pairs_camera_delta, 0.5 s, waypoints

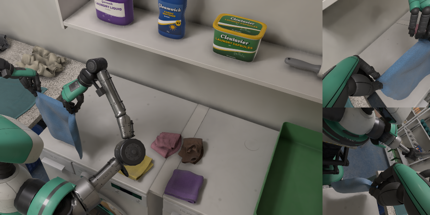R -335 6 1284, -10 60 80, -91 28 -32, 0, tips 21 46 122, 21 61 127, 4 45 122, -13 47 122, -28 49 109. L -509 -59 1344, 15 78 61, -72 50 -47, 0, tips 16 -43 125, 22 -57 127, 3 -46 124, -13 -47 121, -27 -49 110. Base. Camera 2066, 0 -69 -72

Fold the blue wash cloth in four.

R: position x=+0 y=+1 z=+0 rotation rx=+0.4 ry=-7.5 rz=-7.5 thumb thumb_x=-1 thumb_y=+30 thumb_z=-18 index index_x=-1 index_y=-29 index_z=-12 middle middle_x=+0 middle_y=-2 middle_z=-2 ring ring_x=+0 ring_y=+0 ring_z=+0 little little_x=+0 little_y=+0 little_z=+0 | L: position x=+0 y=+0 z=+1 rotation rx=-0.1 ry=+0.1 rz=+0.0 thumb thumb_x=+4 thumb_y=-40 thumb_z=-23 index index_x=-3 index_y=+28 index_z=-13 middle middle_x=+3 middle_y=+9 middle_z=-5 little little_x=+0 little_y=+0 little_z=+0 | base forward=+0 left=+0 turn_left=+0.0
